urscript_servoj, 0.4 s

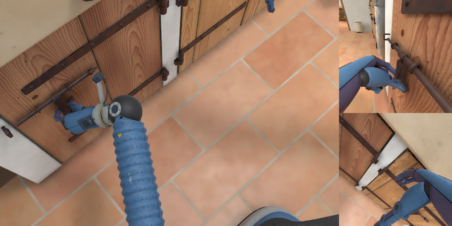R joints 43 55 -36 117 40 -77 43, 708 -348 695, 0 0 -100, 100 0 0, 116, tips 15 -27 139, 23 111 142, 6 111 142, -11 111 137. L joints 32 6 -31 75 -40 -76 141, 875 156 432, 75 -1 -67, -2 -100 -1, 8, tips 14 -28 146, 18 -62 142, 6 -41 75, -10 -36 58. Torso joints 221. Camera 393 182 1427, 26 -22 -94, -65 -76 0
servoj([0.7546, 0.9594, -0.6335, 2.0345, 0.6926, -1.3524, 0.7573]) # right
rq_move(0) # right
set_thumb([0.015, -0.027, 0.139]) # right
set_index([0.023, 0.111, 0.142]) # right
set_middle([0.006, 0.111, 0.142]) # right
set_ring([-0.011, 0.111, 0.137]) # right
servoj([0.5644, 0.0994, -0.5494, 1.3045, -0.7010, -1.3328, 2.4571]) # left
rq_move(237) # left
set_thumb([0.014, -0.028, 0.146]) # left
set_index([0.018, -0.062, 0.142]) # left
set_middle([0.006, -0.041, 0.075]) # left
set_ring([-0.010, -0.036, 0.058]) # left
set_torso([0.221])

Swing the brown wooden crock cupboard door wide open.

servoj([0.5684, 0.0890, -0.5452, 1.2974, -0.7032, -1.3486, 2.4615]) # left
rq_move(255) # left
set_thumb([0.023, -0.056, 0.142]) # left
set_index([0.020, -0.028, 0.125]) # left
set_middle([0.006, -0.041, 0.071]) # left
